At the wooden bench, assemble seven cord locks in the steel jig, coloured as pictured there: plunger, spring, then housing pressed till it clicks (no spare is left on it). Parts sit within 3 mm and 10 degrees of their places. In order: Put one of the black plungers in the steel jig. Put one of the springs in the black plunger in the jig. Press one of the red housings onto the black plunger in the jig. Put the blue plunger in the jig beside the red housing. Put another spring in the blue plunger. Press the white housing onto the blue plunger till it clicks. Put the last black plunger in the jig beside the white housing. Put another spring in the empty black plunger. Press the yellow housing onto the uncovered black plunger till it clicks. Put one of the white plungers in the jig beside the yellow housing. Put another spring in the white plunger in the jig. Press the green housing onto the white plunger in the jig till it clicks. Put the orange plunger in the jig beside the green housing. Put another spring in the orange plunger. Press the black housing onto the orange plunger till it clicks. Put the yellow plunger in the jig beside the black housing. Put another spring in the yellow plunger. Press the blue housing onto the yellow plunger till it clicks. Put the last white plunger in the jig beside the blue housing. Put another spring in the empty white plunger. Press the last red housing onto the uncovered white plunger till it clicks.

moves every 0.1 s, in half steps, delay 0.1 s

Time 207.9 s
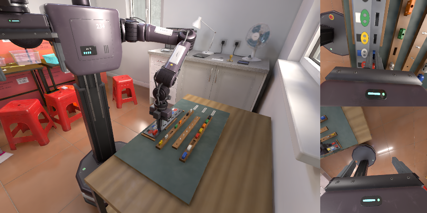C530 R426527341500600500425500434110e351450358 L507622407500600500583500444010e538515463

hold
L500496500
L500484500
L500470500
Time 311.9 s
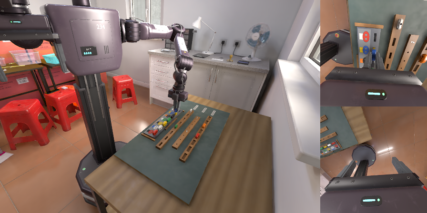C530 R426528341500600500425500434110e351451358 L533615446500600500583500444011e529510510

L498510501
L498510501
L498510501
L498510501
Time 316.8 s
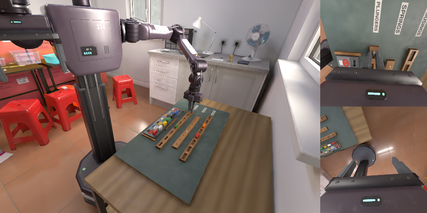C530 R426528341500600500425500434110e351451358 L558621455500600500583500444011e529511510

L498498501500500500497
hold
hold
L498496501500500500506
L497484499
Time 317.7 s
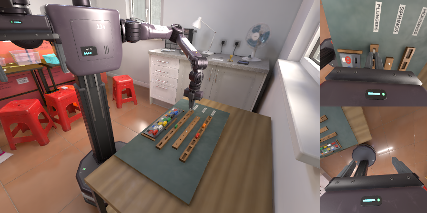C530 R426528341500600500425500434110e351451358 L557616455500600500583500444006e528510513

L441484499
L433492500
L435498500
L450510500
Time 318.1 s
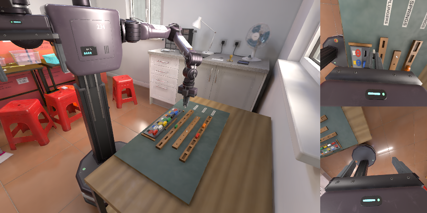C530 R426528341500600500425500434110e351451358 L546612455500600500583500444006e525509518

L468522501
L483528501
L494528501
L498518501
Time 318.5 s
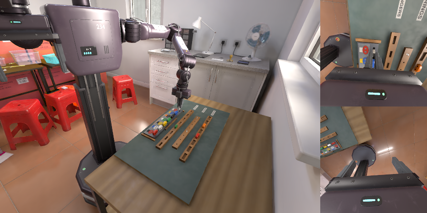C530 R426528341500600500425500434110e352451358 L539616455500600500583500444006e525510518

hold
hold
hold
hold
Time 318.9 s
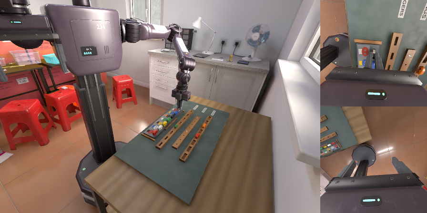C530 R426528341500600500425500434110e351451358 L539619455500600500583500444006e525510517

hold
L497502499
L497506499
L498508501
L498510501
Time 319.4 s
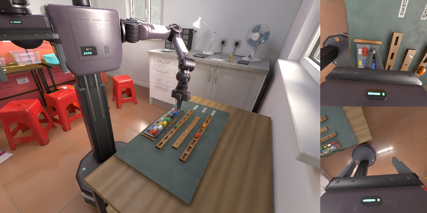C530 R426528341500600500425500434110e351451358 L539619455500600500583500444006e525510517

L498508501
L498504501
hold
hold
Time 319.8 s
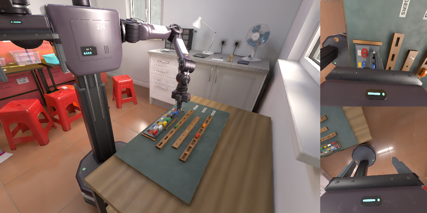C530 R426528341500600500425500434110e351451358 L539621455500600500583500444006e526511516

hold
hold
L498498501500500500510
L498498501500500500508
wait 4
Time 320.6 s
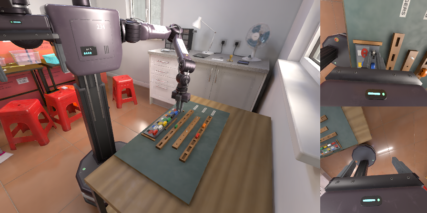C530 R426528341500600500425500434110e351451358 L539621455500600500583500444015e526511516

L498496501
L497482499
L499468498
L508468492
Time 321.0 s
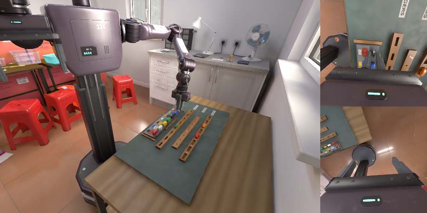C530 R426528341500600500425500434110e351451358 L539619455500600500583500444014e526510517

L518478486
L535488474e522498469
L553496460e532498452
L569498449e539494433
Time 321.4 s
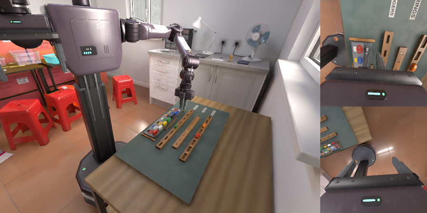C530 R426527341500600500425500434110e352451358 L545615451500600500583500444014e527510515

L575498446e536500426
L568496451e527502436
L553502460e522504440
L537512473
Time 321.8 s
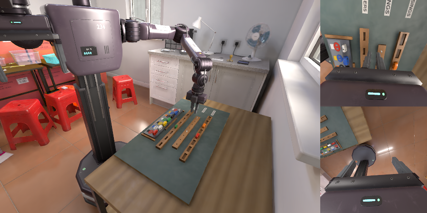C530 R426528341500600500425500434110e351451358 L561615440500600500583500444014e534510501

L520524485
L507532495
L500528500
L498516501
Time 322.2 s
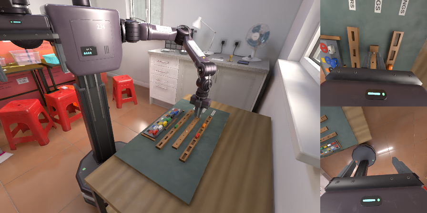C530 R426528341500600500425500434110e351451358 L565621437500600500583500444014e536511493

hold
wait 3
L498498501500500500496
hold
hold
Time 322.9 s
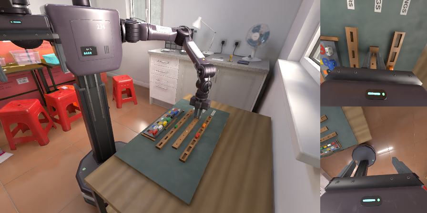C530 R426528341500600500425500434110e351451358 L565622437500600500583500444014e536512492

hold
L498498501500500500497
hold
L497498499500500500497
